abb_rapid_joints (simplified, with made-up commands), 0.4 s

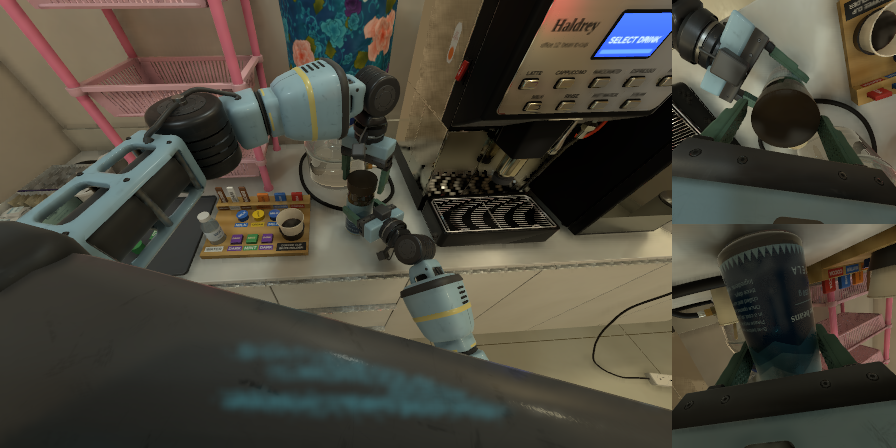R joints 28 -2 -29 88 45 -31 146, 547 73 94, 66 74 -14, -74 67 1, 74. L joints 100 12 -90 64 92 -92 -146, 545 68 181, 0 1 -100, 31 95 1, 90. Torso joints 519. Base. Head 15 49. Camera 84 20 541, 64 17 -75, 25 -97 0
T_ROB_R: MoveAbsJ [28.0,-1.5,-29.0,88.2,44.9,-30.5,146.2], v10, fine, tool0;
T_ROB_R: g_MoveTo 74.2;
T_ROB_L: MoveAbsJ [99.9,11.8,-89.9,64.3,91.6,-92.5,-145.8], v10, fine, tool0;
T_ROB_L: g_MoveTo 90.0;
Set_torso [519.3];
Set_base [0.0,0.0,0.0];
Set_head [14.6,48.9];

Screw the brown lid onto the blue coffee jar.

T_ROB_R: MoveAbsJ [27.9,-1.3,-29.1,88.0,45.3,-30.2,146.0], v10, fine, tool0;
T_ROB_R: g_MoveTo 64.3;
T_ROB_L: MoveAbsJ [100.0,11.6,-90.5,64.1,92.0,-92.3,-110.7], v10, fine, tool0;
Set_base [-0.1,0.1,0.0];
Set_head [14.7,48.8];
